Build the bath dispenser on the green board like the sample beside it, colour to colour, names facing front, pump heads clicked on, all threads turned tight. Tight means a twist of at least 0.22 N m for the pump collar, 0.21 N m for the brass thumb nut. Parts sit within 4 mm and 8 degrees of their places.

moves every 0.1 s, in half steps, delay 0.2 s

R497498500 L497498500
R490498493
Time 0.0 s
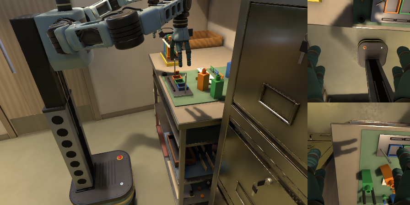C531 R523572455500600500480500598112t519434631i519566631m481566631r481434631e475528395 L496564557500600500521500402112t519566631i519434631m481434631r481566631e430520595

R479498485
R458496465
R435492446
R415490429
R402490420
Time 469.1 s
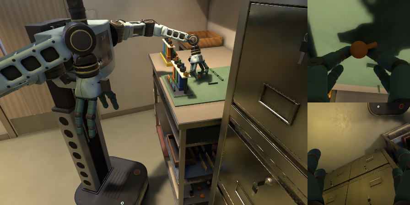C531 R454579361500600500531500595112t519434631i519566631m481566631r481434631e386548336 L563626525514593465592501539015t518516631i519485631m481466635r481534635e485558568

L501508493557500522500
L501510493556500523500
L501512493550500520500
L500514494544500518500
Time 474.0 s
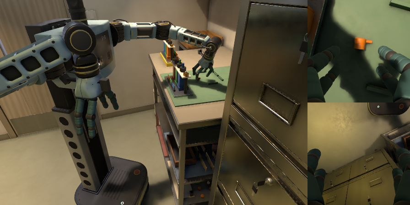C531 R454579361500600500531500595112t519434631i519566631m481566631r481434631e386548336 L564622524484591537592500540057t519536631i519463631m481463631r481537631e506557539

Li500499500
Lt500498500i500502500m500502500r500498500
L497498503493502499500t500488500i500512500m500512500r500488500
L496498504481504493500
L495498511460506487500t500498500i500504499m500504499r500496499
L492496517437506478500t500499500i500502499m500502499r500498499
R497498503 L488496524417508470500t500497500i500505499m500505499r500494499
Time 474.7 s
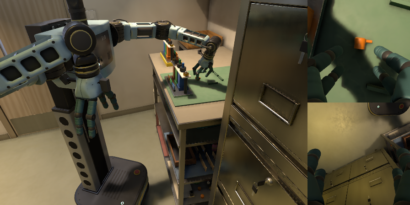C531 R454579361500600500531500595112t519434631i519566631m481566631r481434631e386548336 L564622524485593535592500539042t519528631i519470631m481470632r481530632e506557541

L488494527402510463500t500490498i500514497m500514497r500486497
L486494529395512459500t500499500i500500501m500501500r500499500
L488494527393512455500t500501501i500499501m500500501r500501501
L489494528397510454500t500503501
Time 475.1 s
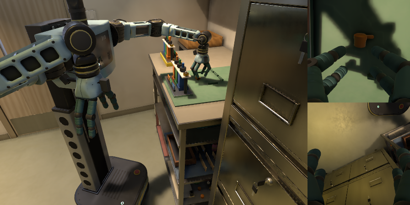C531 R454579361500600500531500595112t519434631i519566631m481566631r481434631e386548336 L563623526499600496594502534032t519524631i519476630m481475630r481524631e494556560

R499500499 L492494528403506454500m500498501
L496496527422502460500r500501500
L499498521440500470500
L500498514463500481500
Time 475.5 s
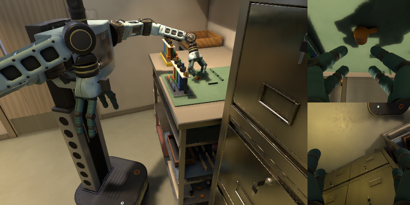C531 R454579361500600500531500595112t519434631i519566631m481566631r481434631e386548336 L561622529519578441596497527033t519525631i519475631m481475631r481525631e478556572

hold
hold
hold
hold
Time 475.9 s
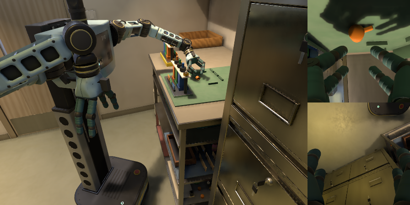C531 R454579361500600500531500595112t519434631i519566631m481566631r481434631e386548336 L562621531528556422596492528033t519525631i519475631m481475631r481525631e476558573

L497504500501500499500
L497510500
L496518499501498499500
L496524499500498497500
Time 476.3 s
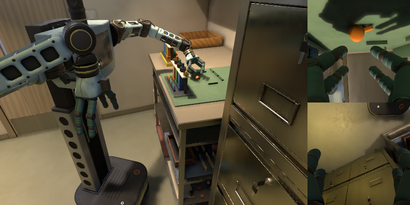C531 R454579361500600500531500595112t519434631i519566631m481566631r481434631e386548336 L561621531529556422595491528033t519525631i519475631m481475631r481525631e476558573

L496528499
L499528499
L499522499501500499500
L499514499
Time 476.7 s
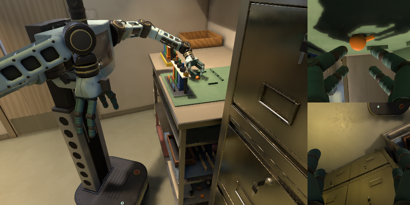C531 R454579361500600500531500595112t519434631i519566631m481566631r481434631e386548336 L561625531530555422595490529033t519525631i519475631m481475631r481525631e477559573

L497508500
L497502500
hold
hold
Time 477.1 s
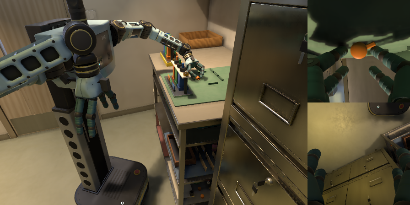C531 R454579361500600500531500595112t519434631i519566631m481566631r481434631e386548336 L561628531530556423595489529033t519525631i519475631m481475631r481525631e477560572

Li500499500
hold
Lt500489500i500505500m500510500r500489500
Li500509500
Lt500497499i500505499m500505499r500496499
Lt500495498i500513497m500509497r500492497
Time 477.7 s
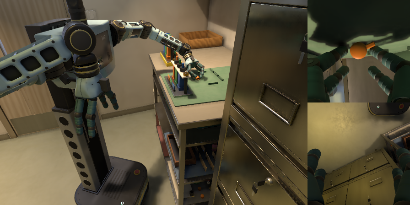C531 R454579361500600500531500595112t519434631i519566631m481566631r481434631e386548336 L561628531530556423595489529029t519521631i519476631m481478631r481521631e477560572

Lt500492496i500518494m500513495r500488495
Lt500490497i500518494m500514495r500486495
Lt500493498i500511497m500506498r500494498
Lt500497499i500506498m500497501r500503501
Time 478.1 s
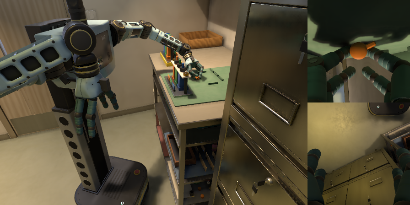C531 R454579361500600500531500595112t519434631i519566631m481566631r481434631e386548336 L561628531530556423595489529017t519517630i519483630m481490628r481511628e477560572

hold
hold
Lt500496499
hold
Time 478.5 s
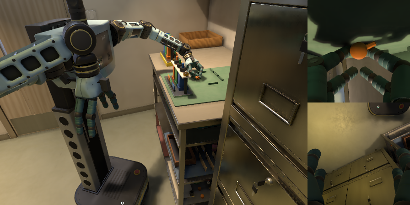C531 R454579361500600500531500595112t519434631i519566631m481566631r481434631e386548336 L561628531530556423595489529018t519517630i519483630m481490628r481510628e477560572

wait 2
L497496500
L497494500
L499488501
L500482500
L499474499
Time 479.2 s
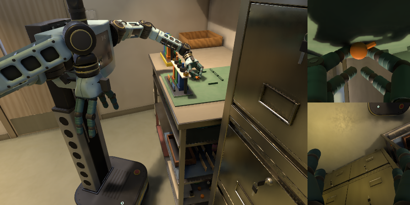C531 R454579361500600500531500595112t519434631i519566631m481566631r481434631e386548336 L561628531530556423595489529018t519517630i519483630m481489628r481511628e477560572

L499468499
L497468500
L497474500
L497482500
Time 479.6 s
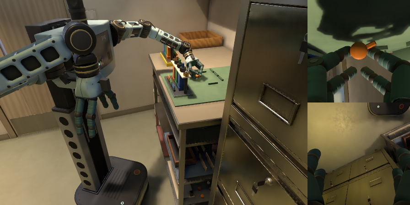C531 R454579361500600500531500595112t519434631i519566631m481566631r481434631e386548336 L561624531530556423595489529018t519517630i519483630m481489628r481511628e476559573

hold
hold
hold
Lm500493502r500507502
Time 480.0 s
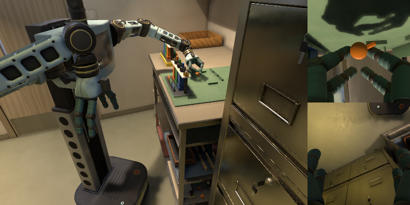C531 R454579361500600500531500595112t519434631i519566631m481566631r481434631e386548336 L561621531530556423595489529018t519517630i519483630m481489628r481511628e475558574

hold
hold
Lm500493502r500507502
Lm500493502r500507502
Lm500493501r500507501
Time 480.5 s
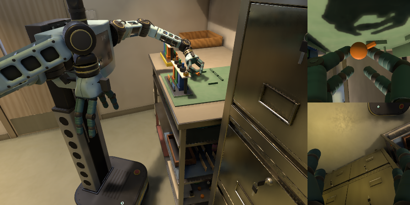C531 R454579361500600500531500595112t519434631i519566631m481566631r481434631e386548336 L561621531530556423595489529018t519517630i519483630m481484630r481517630e475558574

Lm500493501r500507501
Lm500493501r500507501
Lm500493501r500507501
Lm500493501r500507501
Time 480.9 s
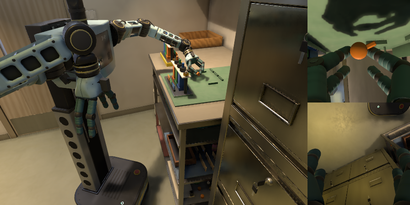C531 R454579361500600500531500595112t519434631i519566631m481566631r481434631e386548336 L561621531530556423595489529018t519517630i519483630m481477632r481524632e475558574

Lm500493501r500507501
Lm500493500r500507500
hold
hold
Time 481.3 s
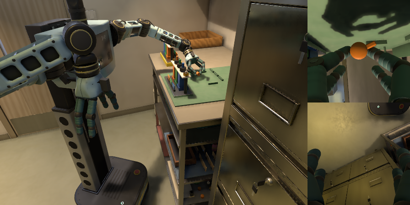C531 R454579361500600500531500595112t519434631i519566631m481566631r481434631e386548336 L561621531530556423595489529018t519517630i519483630m481469633r481531633e475558574

L499498499504500501500
L500498497510500504500
L503498494519500507500
L504500493526498511500
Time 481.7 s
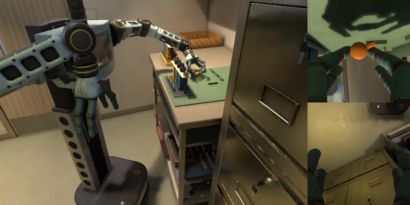C531 R454579361500600500531500595112t519434631i519566631m481566631r481434631e386548336 L561621531530556423595489529018t519517630i519483630m481464633r481536633e475558574

L507500493531498514500
L508500494536498515500
L508500494538498515500
L507500496538498515500
